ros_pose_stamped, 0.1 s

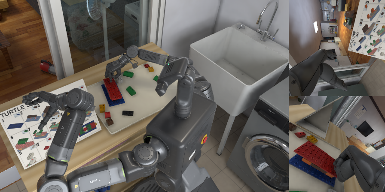R 590 -206 81, 11 18 -98, 50 84 21, 0, tips 21 44 81, 18 47 124, 6 44 75, -10 40 66, -22 39 60. L 425 371 412, 37 69 -63, -92 36 -15, 96, tips 15 12 123, 21 -106 124, 4 -106 125, -13 -107 122, -28 -104 102. Base. Camera -268 670 1201, 40 -57 -72, -80 -60 4
right_pose: {position: {x: 0.5896, y: -0.2060, z: 0.0812}, orientation: {x: 0.263, y: 0.959, z: 0.099, w: 0.029}}
right_gripper: {position: 0.0000}
right_thumb: {thumb_x: 0.0214, thumb_y: 0.0443, thumb_z: 0.0806}
right_index: {index_x: 0.0176, index_y: 0.0472, index_z: 0.1244}
right_middle: {middle_x: 0.0057, middle_y: 0.0440, middle_z: 0.0745}
right_ring: {ring_x: -0.0103, ring_y: 0.0401, ring_z: 0.0662}
right_little: {little_x: -0.0223, little_y: 0.0387, little_z: 0.0598}
left_pose: {position: {x: 0.4251, y: 0.3706, z: 0.4122}, orientation: {x: -0.536, y: 0.725, z: 0.186, w: 0.391}}
left_gripper: {position: 0.0960}
left_thumb: {thumb_x: 0.0151, thumb_y: 0.0120, thumb_z: 0.1231}
left_index: {index_x: 0.0211, index_y: -0.1057, index_z: 0.1242}
left_middle: {middle_x: 0.0040, middle_y: -0.1062, middle_z: 0.1253}
left_ring: {ring_x: -0.0125, ring_y: -0.1069, ring_z: 0.1215}
left_little: {little_x: -0.0281, little_y: -0.1044, little_z: 0.1022}
base: {forward: 0.0000, left: 0.0000, turn_left: 0.000}

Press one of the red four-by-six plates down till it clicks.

right_pose: {position: {x: 0.5735, y: -0.1916, z: 0.0752}, orientation: {x: 0.264, y: 0.959, z: 0.103, w: 0.026}}
right_thumb: {thumb_x: 0.0216, thumb_y: 0.0443, thumb_z: 0.0806}
right_index: {index_x: 0.0168, index_y: 0.0481, index_z: 0.1250}
right_ring: {ring_x: -0.0103, ring_y: 0.0401, ring_z: 0.0661}
right_little: {little_x: -0.0221, little_y: 0.0387, little_z: 0.0603}
left_pose: {position: {x: 0.4251, y: 0.3706, z: 0.4118}, orientation: {x: -0.537, y: 0.724, z: 0.184, w: 0.392}}
